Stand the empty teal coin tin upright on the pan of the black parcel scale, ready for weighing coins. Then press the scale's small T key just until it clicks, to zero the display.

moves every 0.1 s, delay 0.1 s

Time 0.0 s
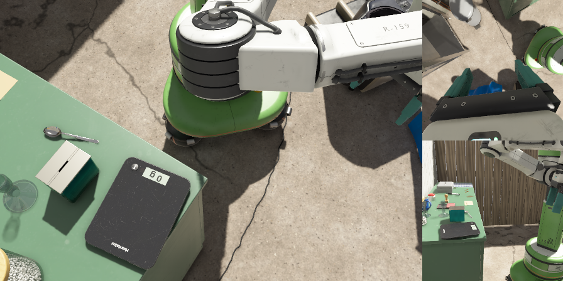C566 R578664343492599486435506576094e503608329

hold
R494501498
R483503494499499501500
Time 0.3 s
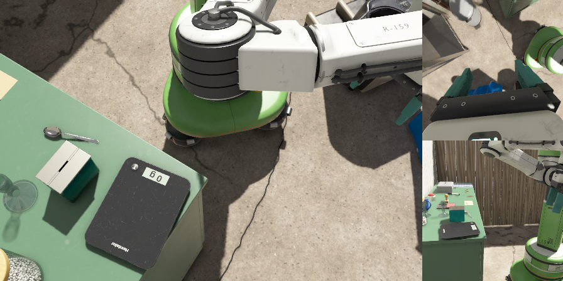C566 R577665343492599486435506576094e502608329

R470505490497498502500
R460507487496498503500
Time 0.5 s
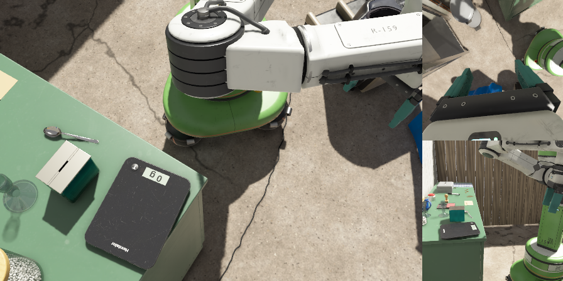C566 R571666341491598484434506575094e496609331

R452508485496498503500
R448508485496497503500e449516526
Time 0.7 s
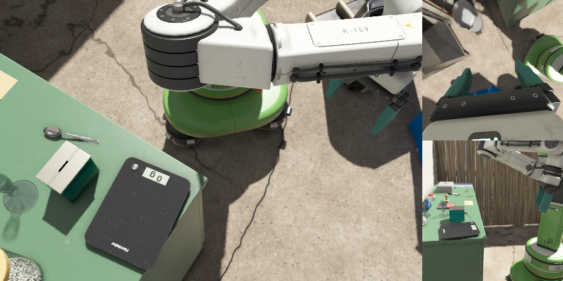C566 R561668338490598481432507573094e486611336

R446508487496497504500
R446509490496497504500
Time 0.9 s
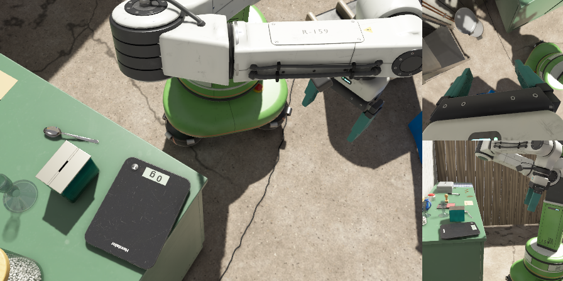C566 R550669335488597478431507572094e475615342

R446509492496497504500
R446508493496497504500e456500552
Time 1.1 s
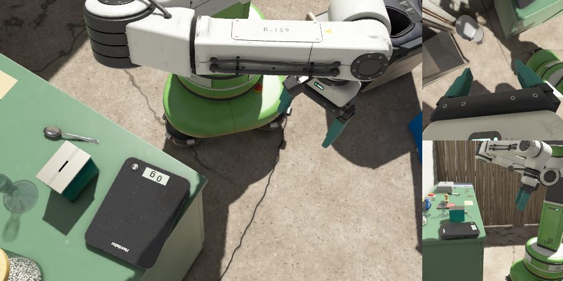C566 R539671333486596475429508570094e465618351

R446508495496497504500e459498558
R445507498496497505500
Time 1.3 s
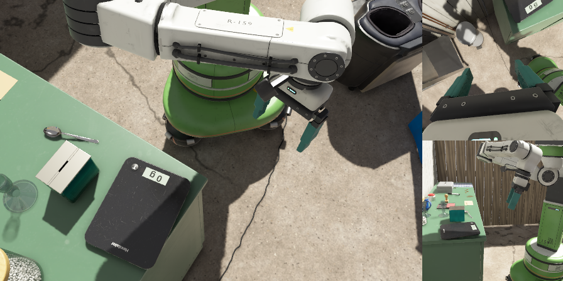C566 R527673332484595472427508568094e456617363

R445508499497498504500
R445508500497498504500
